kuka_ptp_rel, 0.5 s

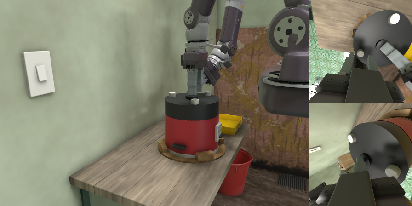R joints -11 8 47 117 125 43 -81, 382 4 221, 37 65 -66, -33 -57 -75, 0. L joints -22 9 23 119 0 29 23, 341 75 243, 1 0 -100, 2 -100 0, 42. Torso joints 809. Base. Camera 59 804 402, 50 -83 -25, -86 -51 -3

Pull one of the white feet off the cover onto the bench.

R: PTP_REL {A1 0.05, A2 0.37, A3 0.44, A4 -0.39, A5 0.30, A6 0.25, A7 -0.48}
L: PTP_REL {A1 0.15, A2 3.01, A3 2.24, A4 -0.90, A5 0.01, A6 -4.34, A7 -0.17}
